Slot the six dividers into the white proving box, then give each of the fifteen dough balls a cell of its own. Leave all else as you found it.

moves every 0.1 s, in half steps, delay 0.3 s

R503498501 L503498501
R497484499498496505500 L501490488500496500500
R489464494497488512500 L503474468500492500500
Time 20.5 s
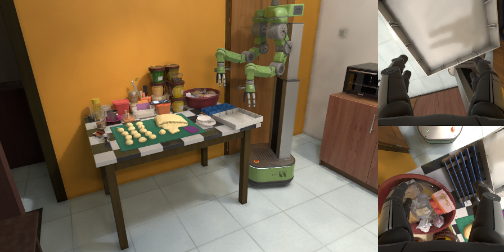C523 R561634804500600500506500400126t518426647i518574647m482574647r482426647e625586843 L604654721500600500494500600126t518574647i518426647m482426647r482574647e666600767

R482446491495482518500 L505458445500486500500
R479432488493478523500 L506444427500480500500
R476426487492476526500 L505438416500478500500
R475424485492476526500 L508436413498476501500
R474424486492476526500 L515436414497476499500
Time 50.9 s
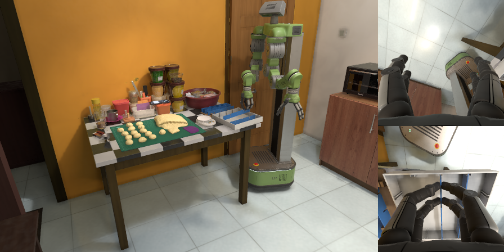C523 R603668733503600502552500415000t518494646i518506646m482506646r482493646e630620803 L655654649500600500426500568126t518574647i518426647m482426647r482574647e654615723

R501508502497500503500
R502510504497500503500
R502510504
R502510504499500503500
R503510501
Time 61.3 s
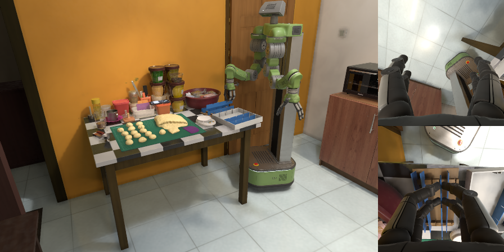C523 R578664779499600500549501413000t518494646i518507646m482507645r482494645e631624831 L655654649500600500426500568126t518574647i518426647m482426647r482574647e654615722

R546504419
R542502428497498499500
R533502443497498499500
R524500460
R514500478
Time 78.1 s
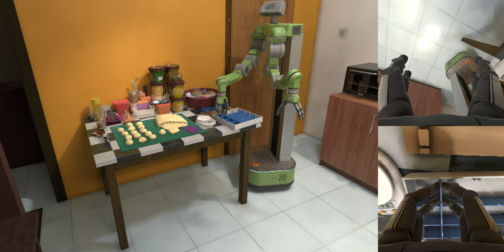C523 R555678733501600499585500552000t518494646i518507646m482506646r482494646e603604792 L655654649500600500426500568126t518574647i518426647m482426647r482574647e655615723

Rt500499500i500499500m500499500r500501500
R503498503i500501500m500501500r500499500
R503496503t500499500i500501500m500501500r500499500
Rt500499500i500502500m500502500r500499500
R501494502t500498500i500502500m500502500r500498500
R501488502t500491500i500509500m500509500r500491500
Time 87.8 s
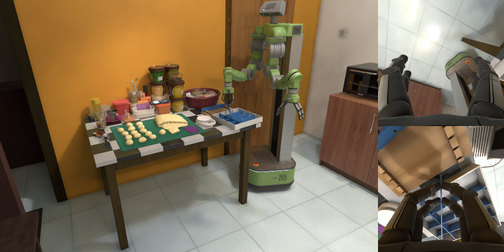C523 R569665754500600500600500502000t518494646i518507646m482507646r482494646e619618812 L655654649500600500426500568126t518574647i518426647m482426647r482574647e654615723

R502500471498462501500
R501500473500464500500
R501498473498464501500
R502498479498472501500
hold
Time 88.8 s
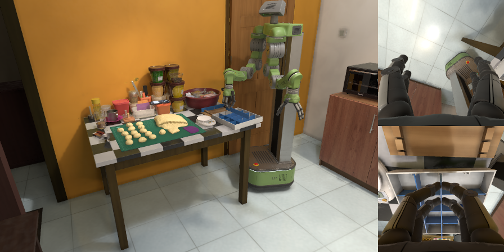C523 R569665742500600499585500552000t518494646i518507646m482507646r482494646e616613803 L655654649500600500426500568126t518574647i518426647m482426647r482574647e655615723

R501500502505498502500
R501502502505500502500
R501504502503500503500
R503506501
R503506501
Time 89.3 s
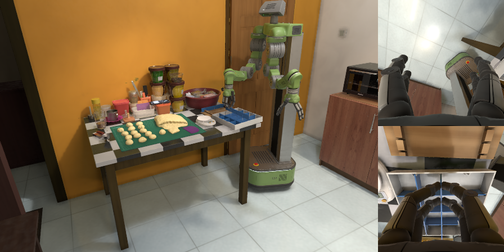C523 R569666741499600502585500553000t518494646i518507646m482507646r482494646e615612802 L655654649500600500426500568126t518574647i518426647m482426647r482574647e655615723

R503506501
R503506501
R504506498
R505504496
R504506498t500518490m500473483
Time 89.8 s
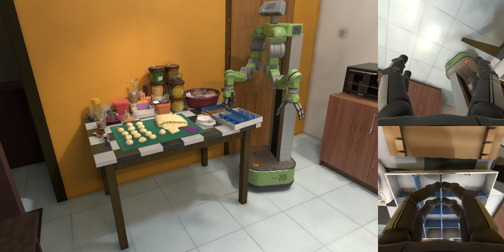C523 R569668741498600503585500553000t518494646i518507646m482507646r482494646e615612802 L655654649500600500426500568126t518574647i518426647m482426647r482574647e654615723

R503506501497500499500
R503508501
R503508501497500499500
R503508501497500497500
R501508502497500497500
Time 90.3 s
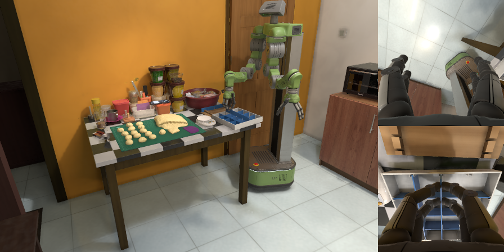C523 R569670741499600502585500553000t518494646i518507646m482507646r482494646e615613802 L655654649500600500426500568126t518574647i518426647m482426647r482574647e654615723

R501508502497500499500
R502510504
R502510504498500501500
R501510502
R501510502
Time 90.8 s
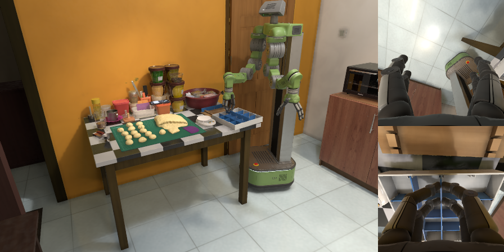C523 R569672741501600500585500553000t518494646i518507646m482506646r482494645e615615803 L655654649500600500426500568126t518574647i518426647m482426647r482574647e655615723

R502510504
R501510502
R501508502
R503508501
R503508501
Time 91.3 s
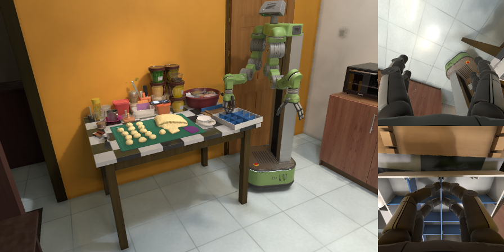C523 R569676741501600499585500553000t518494646i518507646m482506646r482494646e615616803 L655654649500600500426500568126t518574647i518426647m482426647r482574647e655615723

R501508502
R501504502
hold
Re497486497
hold
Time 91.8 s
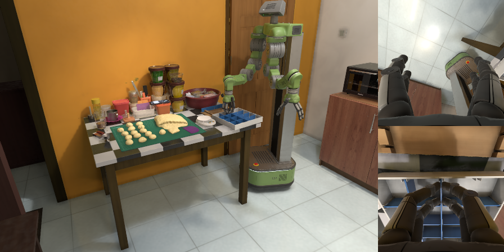C523 R569678741500600499585500553000t518494646i518507646m482506646r482494646e615617803 L655654649500600500426500568126t518574647i518426647m482426647r482574647e655615723

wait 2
Rt500509495i500485493m500486493r500514493
R502500504t500501500i500499500m500499500r500501500
Rt500499500i500501500m500501500r500499500
R501500502t500499500i500501500m500501500r500499500
R502498504t500498499i500502499m500501499r500498499
R502496504t500497500i500502500m500502500r500498500
R501490502t500490500i500509500m500509500r500491500
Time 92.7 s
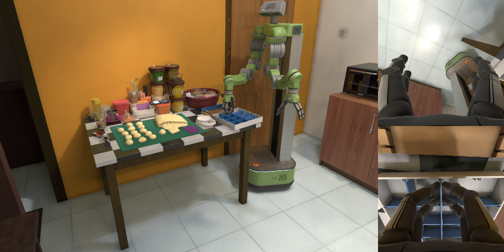C523 R569678741500600499585500553000t518492647i518509647m482508646r482492646e616616803 L655654649500600500426500568126t518574647i518426647m482426647r482574647e654615723

R501484502t500490500i500509500m500510500r500490500
R503476501m500508500r500492500
R503470503t500497500
R503468501r500498501
R501476502
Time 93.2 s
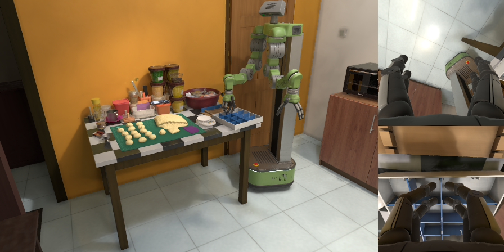C523 R569675741500600499585500553018t518483646i518517646m482516646r482484646e615615803 L655654649500600500426500568126t518574647i518426647m482426647r482574647e655615723

R501484502m500500501
hold
hold
hold
R503498521500514500500t500504501i500496501m500494500r500505500
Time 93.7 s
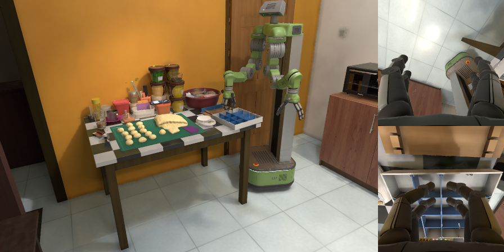C523 R569670741500600499585500553022t518481646i518519646m482519646r482481647e615613803 L655654649500600500426500568126t518574647i518426647m482426647r482574647e655615723

R503498540500530500500
R506500550500536500500t500505500i500496500m500494500r500505500
R506498550500536500500t500506500i500494500m500495500r500505500
R505500548500538500500t500504499i500496499m500496499r500503499
R504500547500538500500t500509496i500487495m500487494r500513495
R503500545500536500500t500502499i500498499m500497499r500502499
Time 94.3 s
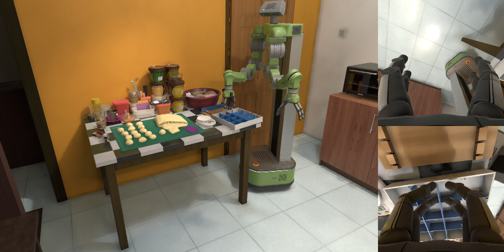C523 R569669748500600499593500537015t518485647i518516647m482514647r482485647e618616808 L655654649500600500426500568126t518574647i518426647m482426647r482574647e655615723

R503498545502536499500t500507498i500491497m500491497r500509497
R504500547502536499500t500497502i500504502m500505502r500497502
R505500548500536500500t500501500i500497499m500498499r500503499
R505498548500536500500t500497502i500504502m500505502r500497502
R504498547502536499500t500498501
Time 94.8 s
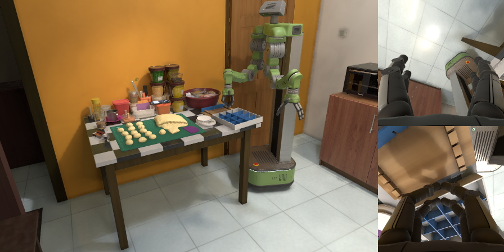C523 R570669760500600499600500503000t518492645i518507645m482506645r482492645e621621817 L655654649500600500426500568126t518574647i518426647m482426647r482574647e654615723

R504500547502538499500
R505500548500538500500
R505500548500536500500
R504498547502536499500
R503498545502536499500
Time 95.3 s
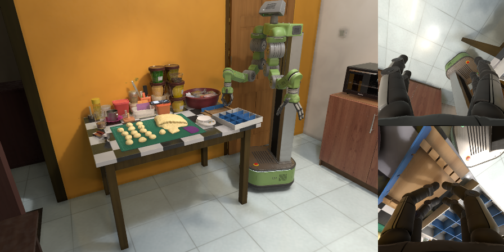C523 R571669772499600499595500469004t518490647i518510646m482510647r482490647e626624825 L655654649500600500426500568126t518574647i518426647m482426647r482574647e654615723

R503500545500536500500
R504500547500536500500
R504500547500536500500
R505500548502536499500
R506500550502536499500
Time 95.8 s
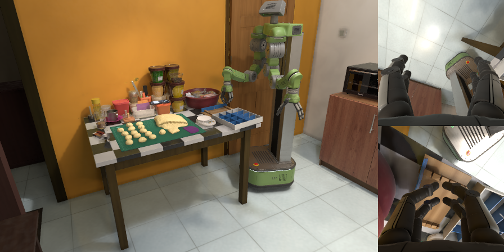C523 R571669785499600499579500439005t518490647i518511647m482510647r482490647e630627832 L655654649500600500426500568126t518574647i518426647m482426647r482574647e654615722

R504498547500534500500
R502500539500530500500
R502500523502518499500
hold
Re505486502
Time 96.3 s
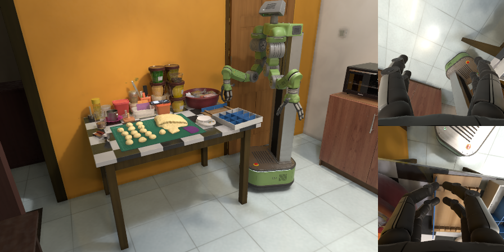C523 R572669797499600499555500416005t518490647i518511647m482510647r482489647e635629837 L655654649500600500426500568126t518574647i518426647m482426647r482574647e655615722

hold
hold
R497506499502500504500
R494514496504500505500
R491516495506500504500
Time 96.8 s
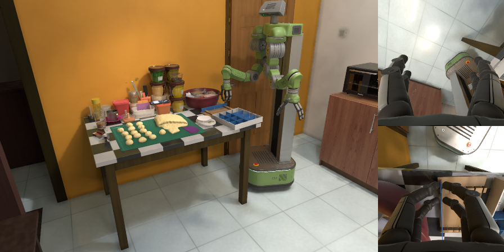C523 R572669800499600500548501412005t518490647i518511647m482510647r482489647e636628838 L655654649500600500426500568126t518574647i518426647m482426647r482574647e655615722

R491514495505500502500
R494514496503500501500
R492514497
R493514499
R493512499
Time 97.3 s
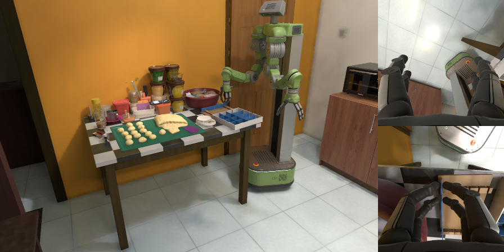C523 R570673799497600504548505412005t518490647i518511647m482510647r482489647e635629837 L655654649500600500426500568126t518574647i518426647m482426647r482574647e654615722

R495510498
R497508499
R498504501
hold
hold
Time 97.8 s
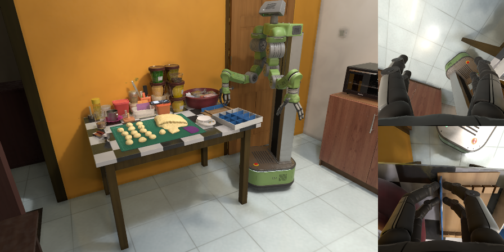C523 R568676798497600505548506412005t518490647i518511647m482510647r482489647e633631836 L655654649500600500426500568126t518574647i518426647m482426647r482574647e654615722

hold
Rt500505500i500495500m500495500r500505500
hold
Rt500505500i500495500m500494500r500506500
Rt500504498i500494497m500494497r500506497
Rt500511494i500483491m500483491r500516491
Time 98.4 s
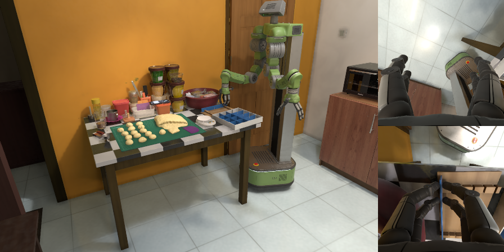C523 R568677798497600504548506412002t518492647i518509647m482509647r482491647e633631836 L655654649500600500426500568126t518574647i518426647m482426647r482574647e654615722

Rt500518489i500474484m500473483r500526484
Rt500520488i500472483m500472482r500528483
Rt500519489
Ri500473484m500473484r500527484
hold
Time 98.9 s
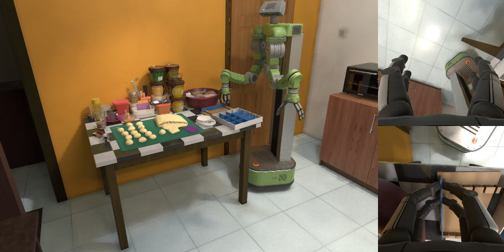C523 R568677797497600504548506412000t518494646i518507646m482507646r482494646e633631836 L655654649500600500426500568126t518574647i518426647m482426647r482574647e654615722

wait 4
R503492503
R510480507
R516468510
R520460510
R522456510
R520456506
R519468484
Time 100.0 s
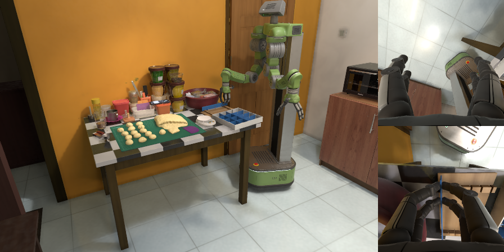C523 R569673798496600504548506412000t518494646i518507646m482507646r482494646e634630837 L655654649500600500426500568126t518574647i518426647m482426647r482574647e654615722

R519484451
R516496435500494500500
R512502440500482500500
R509500454500472500500
R508500465499466498500
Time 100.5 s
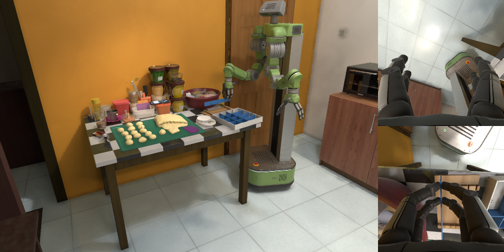C523 R575664795496600504548506412000t518494646i518507646m482507646r482494646e635626836 L655654649500600500426500568126t518574647i518426647m482426647r482574647e655615722

R509500472497464499500
R507500472497464499500
R507500472497464499500
R507500472500462500500
R507498472500462500500
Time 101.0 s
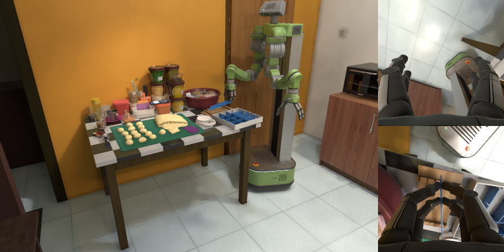C523 R577665782496600504568506427000t518494646i518507646m482507646r482494646e633625831 L655654649500600500426500568126t518574647i518426647m482426647r482574647e654615723

R507498472498464501500
R507500472498464501500
R507500472499462498500
R507500472499462498500
R507500472498464501500
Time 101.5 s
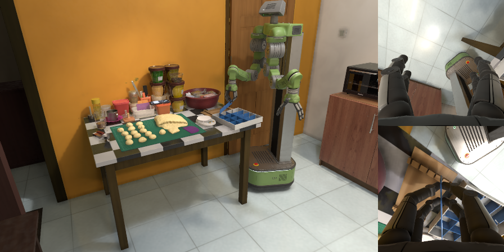C523 R579665774495600502589505455000t518494646i518507646m482507646r482494646e631624827 L655654649500600500426500568126t518574647i518426647m482426647r482574647e654615722

R505500473498464501500
R507498472499462498500
R507498472499464498500
R507500472498464501500
R507500472498464501500
